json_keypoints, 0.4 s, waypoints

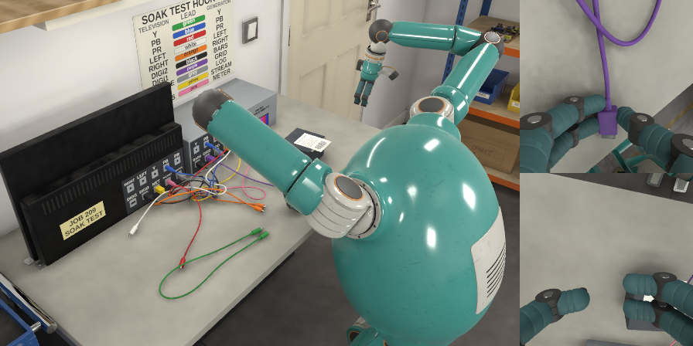R 344 -400 1051, 10 2 -99, -25 97 -1, 26, tips 0 -22 130, 12 21 131, -12 21 130. L 309 -52 869, -26 -38 -89, -43 -78 46, 10, tips 0 17 145, 12 -9 146, -12 -13 145. Base. Camera -318 931 1785, 52 -63 -57, -77 -64 1
{"right": {"points": [332.0, -402.1, 1170.8, 350.2, -422.2, 1051.6, 338.8, -377.5, 1051.3], "thumb": [0.0, -22.2, 129.6], "index": [11.5, 21.1, 130.6], "middle": [-11.5, 21.0, 130.4]}, "left": {"points": [340.5, -6.6, 975.1, 302.6, -64.0, 875.6, 315.6, -40.2, 861.6], "thumb": [0.0, 16.6, 144.9], "index": [11.5, -8.8, 145.8], "middle": [-11.5, -13.1, 145.1]}, "base": [0.0, 0.0, 0.000]}

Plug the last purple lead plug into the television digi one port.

{"right": {"points": [332.5, -402.2, 1170.8, 350.7, -422.4, 1051.7, 339.3, -377.4, 1051.3], "thumb": [0.0, -21.9, 129.6], "index": [11.5, 20.8, 130.5], "middle": [-11.5, 21.0, 130.3]}, "left": {"points": [321.0, -39.7, 986.0, 300.9, -63.8, 869.7, 310.4, -46.5, 866.3], "thumb": [0.0, 3.1, 139.7], "index": [11.5, -0.1, 142.1], "middle": [-11.5, -6.4, 143.1]}, "base": [0.0, 0.4, 0.000]}
